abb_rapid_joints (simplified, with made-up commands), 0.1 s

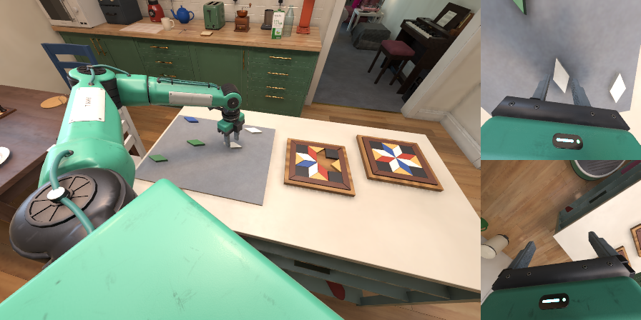R joints -7 119 13 111 119 -84 25, 458 -459 309, 0 0 -100, 0 100 0, 110. L joints 89 68 -103 103 86 -76 -58, 545 423 44, 0 0 -100, 100 -6 0, 44. Torso joints 643. Base. Head 38 49. Camera 115 47 580, 51 40 -76, 61 -79 0
T_ROB_R: MoveAbsJ [-6.6,118.8,12.7,111.3,118.6,-84.2,24.8], v10, fine, tool0;
T_ROB_R: g_MoveTo 110.0;
T_ROB_L: MoveAbsJ [88.7,68.1,-103.3,103.1,85.9,-75.8,-57.7], v10, fine, tool0;
T_ROB_L: g_MoveTo 44.4;
Set_torso [642.6];
Set_base [0.0,0.0,0.0];
Set_head [37.5,49.3];

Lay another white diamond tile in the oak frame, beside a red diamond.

T_ROB_L: MoveAbsJ [87.5,67.9,-103.5,102.6,85.2,-74.5,-57.7], v80, fine, tool0;
Set_base [0.1,-0.1,0.0];
